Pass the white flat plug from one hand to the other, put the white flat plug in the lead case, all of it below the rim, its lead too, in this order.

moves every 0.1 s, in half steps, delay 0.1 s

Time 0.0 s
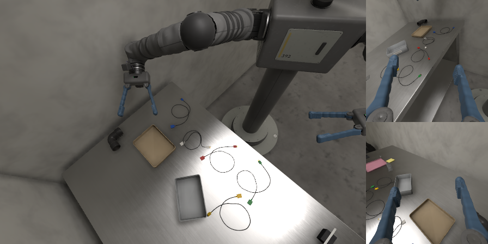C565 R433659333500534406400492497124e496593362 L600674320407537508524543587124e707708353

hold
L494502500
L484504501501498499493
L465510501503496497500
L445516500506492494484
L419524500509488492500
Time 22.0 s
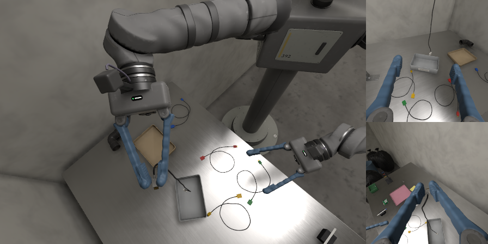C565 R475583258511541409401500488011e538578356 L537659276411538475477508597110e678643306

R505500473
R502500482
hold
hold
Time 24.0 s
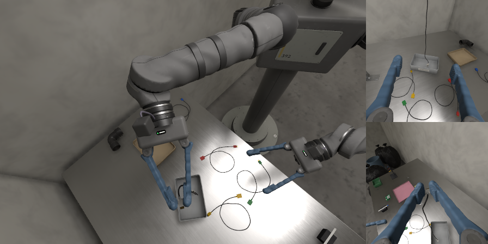C565 R484603251521541411403500477011e543584350 L537659276411538475477508597110e678644306

R433580511
R415574518
R408570525
R414568529
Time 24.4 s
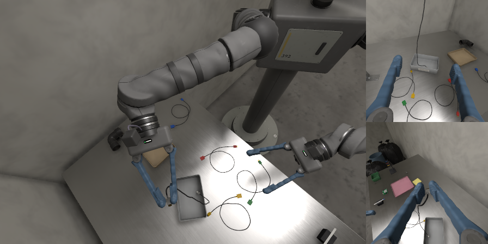C565 R473616253525541412404500473011e533589348 L537659276411538475477508597110e678644306

R429568532
R455570532
R480570531501502501500
R507572524
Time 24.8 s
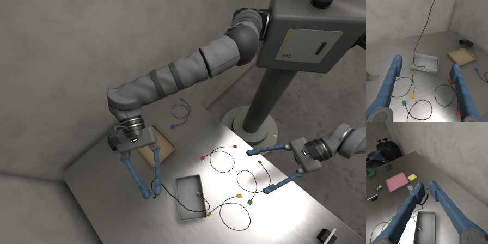C565 R462628258525540412404500473011e523594347 L537659276411538475477508597110e678644306

R525572515
R542574501500498500500
R554574484500494500500
R562572469501492499500
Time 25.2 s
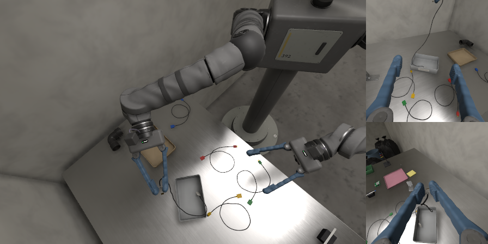C565 R466640260524540412404500473011e527596345 L537659276411538475477508597110e678644306

R563568456501490499500
R561562448501490499500
R554552446500490500500
R545540454500492500500
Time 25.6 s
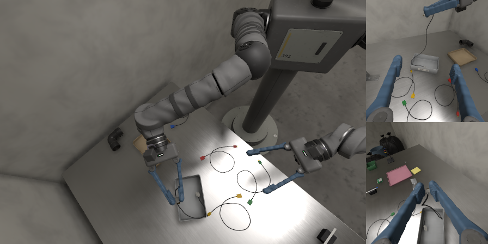C565 R477651253529541414405500468011e532602341 L537659276411538475477508597110e678644306

R533528465500494500500
R519516479500496500500
hold
hold
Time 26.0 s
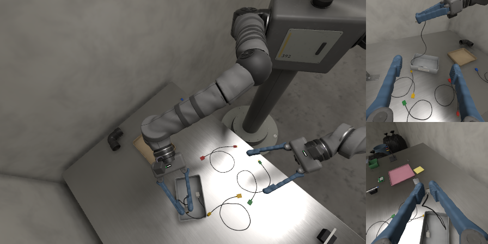C565 R482655247532541415406500465011e533607339 L537659276411538475477508597110e678644306

hold
hold
hold
hold
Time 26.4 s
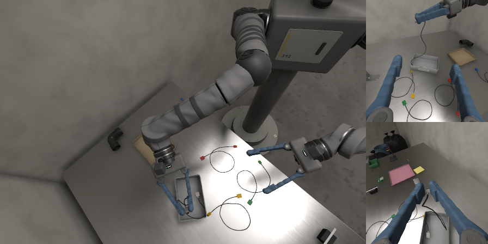C565 R482656247533541415407500464011e533607338 L537659276411538475477508597110e678644306

hold
hold
hold
hold
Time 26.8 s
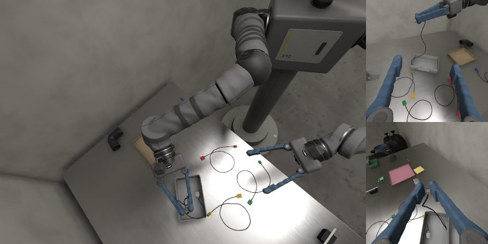C565 R482656247533541415407500464011e533607338 L537659276411538475477508597110e678644306

R487506510499498501500
R473514521499494501500
R448526538496490501500
R428536555496484501500
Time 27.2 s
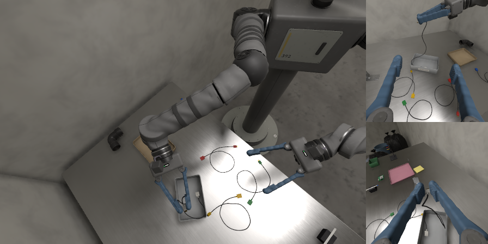C565 R480657249534541415407499463011e531607339 L537659276411538475477508597110e678644306

R412544567497480500500
R406548576500478500500
R413548577504478499500
R425542572509480497500
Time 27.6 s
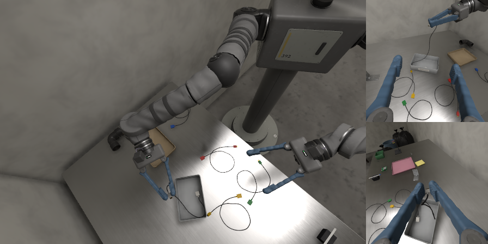C565 R465664260543540419412499453011e513612342 L537659276411538475477508597110e678644306

R445534561516484496500
R465526550520488495500
R484518538523490495500
R495512527521492496500
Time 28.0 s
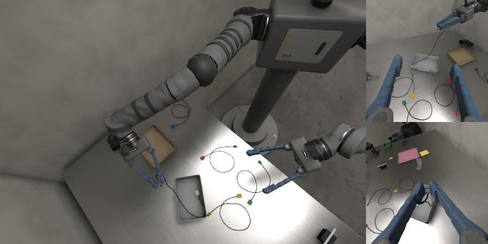C565 R456670269551545427417506445011e498617349 L537659276411538475477508597110e678644306

R502508517518494499500
R505504511513498499500
R506502506510498499500
R501500501504500499500
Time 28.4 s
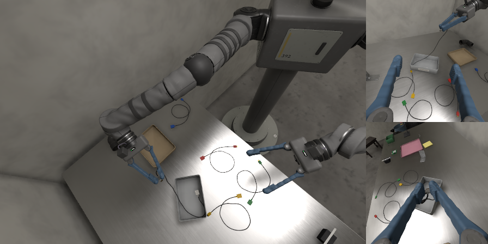C565 R457671272554552433419512443011e495618350 L537659276411538475477508597110e678644306

R500500500
hold
hold
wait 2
R506506497500502503500
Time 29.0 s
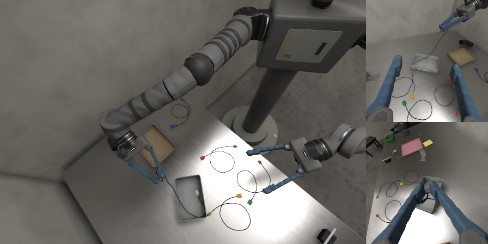C565 R457671273554552434419513443011e495618350 L537659276411538475477508597110e678644306

R513514496500506503500
R526528492500512506500
R534542487500516508500
R544556480503518511500
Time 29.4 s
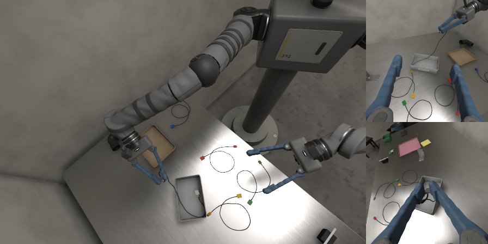C565 R459673272551553432417512446011e499617348 L537659276411538475477508597110e678644306

R547568474504516513500
R546576467505512511500e582538455
R543582461505508509500
R536588454507502507500
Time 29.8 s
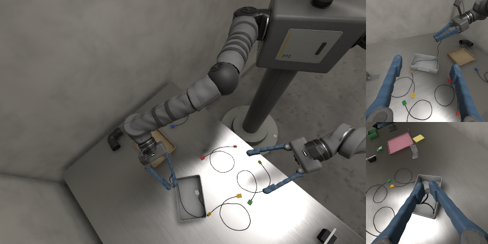C565 R467685267541557429411506455011e514619340 L537659276411538475477508597110e678644306

R532590450507498504500
R528592445508496503500
R525592445508498503500
R528590448508502503500
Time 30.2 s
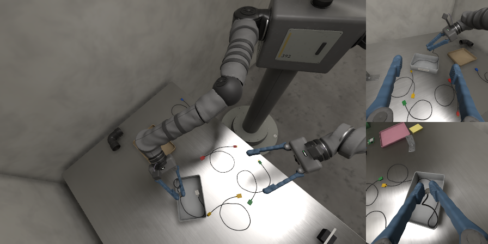C565 R472698260540561431411506454011e518630336 L537659276411538475477508597110e678644306

R532588450508508503500
R538584456507518502500
R539580460507524502500
R540570467507528502500
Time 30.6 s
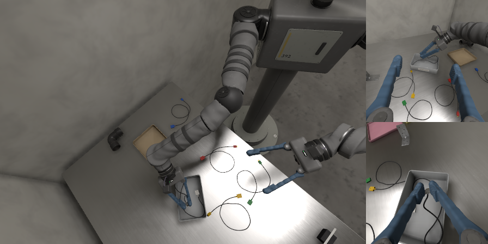C565 R477713251537565434410507457011e520642335 L537659276411538475477508597110e678644306

R539560474507530502500
R532544481504526502500
R523532489503520500500
R511518495501512501500
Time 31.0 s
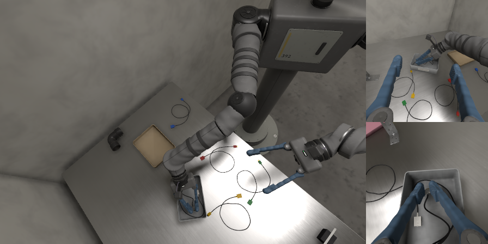C565 R484724246525568431404508474011e532647333 L537659276411538475477508597110e678644306

hold
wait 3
R500500500500500500511
hold
hold
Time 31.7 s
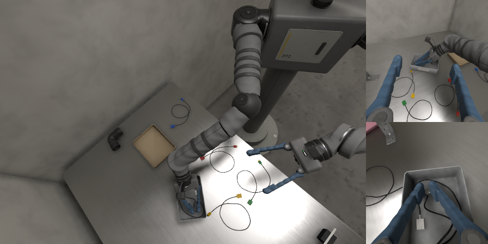C565 R485726246522568430403508477011e536648332 L537659276411538475477508597110e678644306

hold
hold
hold
hold
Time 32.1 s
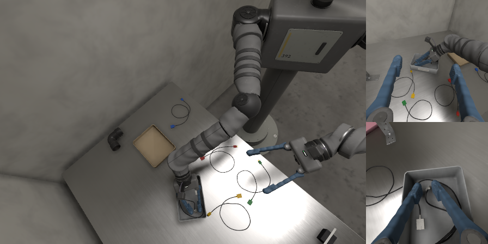C565 R485726246522568430403508477022e536648332 L537659276411538475477508597110e678644306

hold
R500498500
R501494501
R500484503
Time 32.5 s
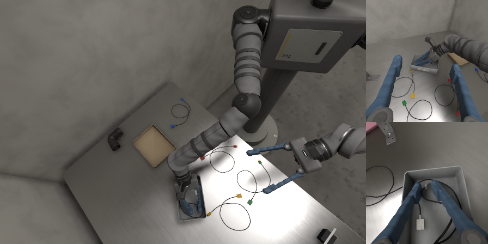C565 R485726246522568430403508477022e536648332 L537659276411538475477508597110e678644306

R498468507
R497450511
R497432514
R494418520499500499500
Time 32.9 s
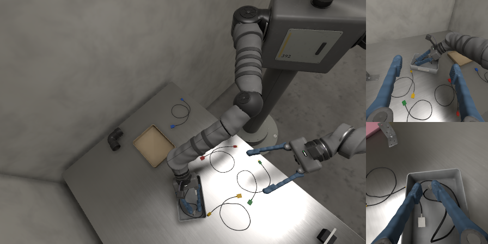C565 R485721247522568430403508477022e537645332 L537659276411538475477508597110e678644306

R492408524497498500500
R491402531492496500500
R491398537486494500500
R489404538483494500500
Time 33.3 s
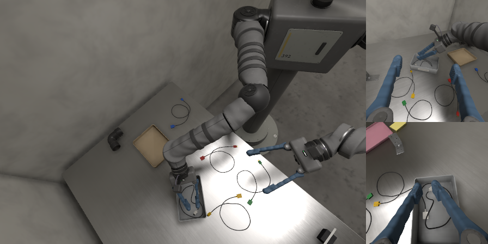C565 R484707251522566429403507477022e540634332 L537659276411538475477508597110e678644306

R491422534484496501500
R492446524489496500500
hold
R497488506
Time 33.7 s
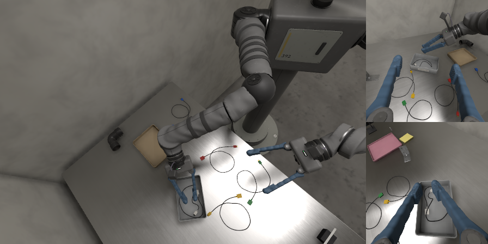C565 R482693257523560423404504474022e540624333 L537659276411538475477508597110e678644306

hold
hold
R500500500
hold
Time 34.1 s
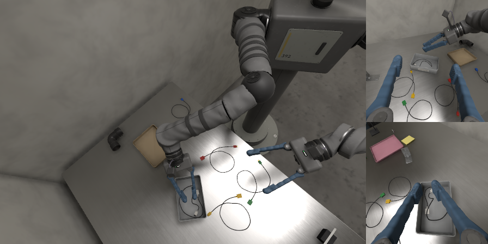C565 R482691257524559423404505473022e539623333 L537659276411538475477508597110e678644306

hold
hold
hold
R500516503506504497505
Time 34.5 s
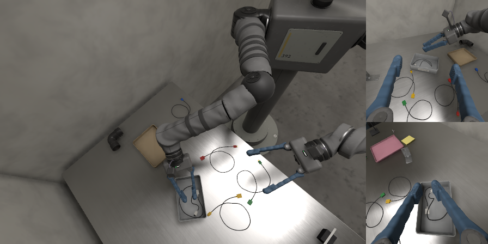C565 R482691257524559423404505473022e539623333 L537659276411538475477508597110e678644306

R501534507513508493500
R503558514523512486500
R502574517530514482500
R502582517532516481500
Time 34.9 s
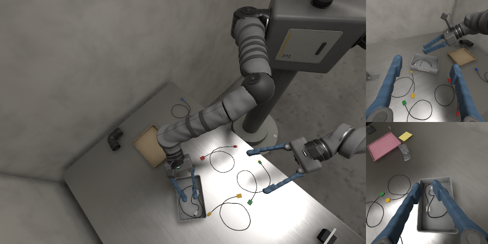C565 R482696258524563426403510477027e540625333 L537659276411538475477508597110e678644306

R503584514529516484500
R504574507520510489500
R504562499511506495500
R503548494
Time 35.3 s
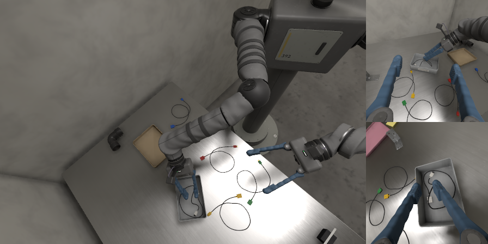C565 R482708260525571434403521487027e538631332 L537659276411538475477508597110e678644306

R503536494
R502520496
hold
hold
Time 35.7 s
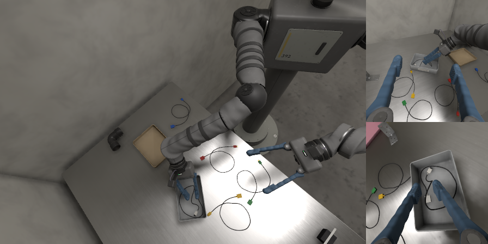C565 R483716260525573437403523489027e537635332 L537659276411538475477508597110e678644306

hold
R500500500500500500473
hold
hold
hold
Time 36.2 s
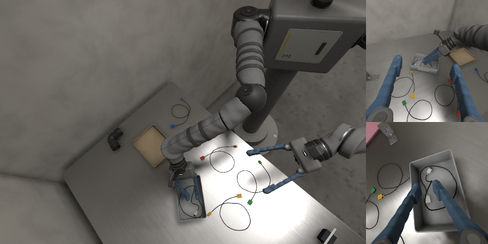C565 R483717260525573436403523489020e537636332 L537659276411538475477508597110e678644306

hold
hold
R501502499
R509508497
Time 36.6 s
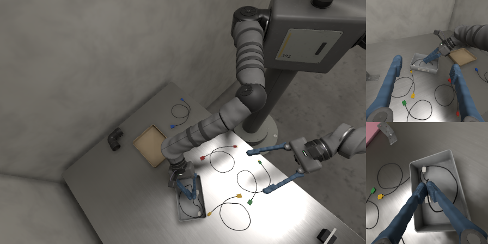C565 R483717260525573436403523489001e537636332 L537659276411538475477508597110e678644306

R514516495
R521524493
R521530493
R519532493
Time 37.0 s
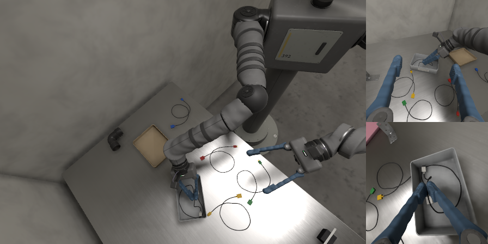C565 R485719259525573436403523489001e538637332 L537659276411538475477508597110e678644306

R513534496
R510530496
R509526497
hold
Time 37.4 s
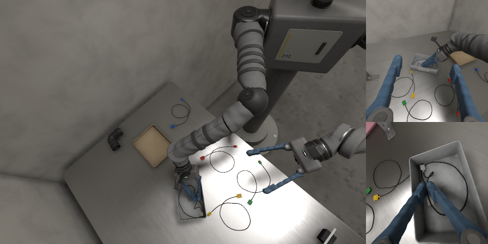C565 R487725258525573436403523489001e539640332 L537659276411538475477508597110e678644306

R503508500500500500513
hold
hold
hold
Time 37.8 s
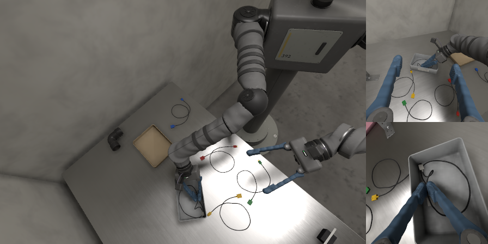C565 R488726258525573436403523489001e540641332 L537659276411538475477508597110e678644306

hold
hold
hold
hold
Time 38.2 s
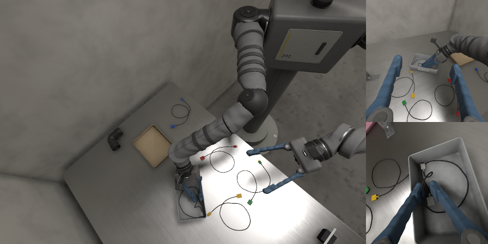C565 R488726258525573436403523489014e540641332 L537659276411538475477508597110e678644306

hold
R500494500
R499486501
R497470506
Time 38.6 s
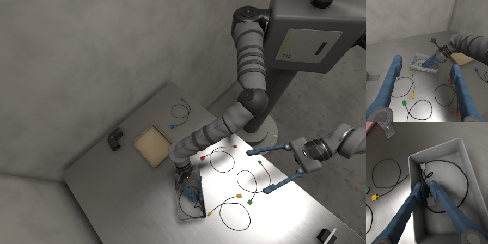C565 R488726258525573436403523489014e540641332 L537659276411538475477508597110e678644306

R496452510
R491428514
R490408515500500500511
R483400514494498503500
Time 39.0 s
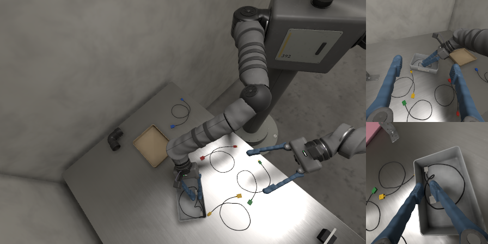C565 R487717260524573436403523489014e541636332 L537659276411538475477508597110e678644306

R480398508487496507535
R476400501476492512500
R475406494467490518539
R476422492467490518500
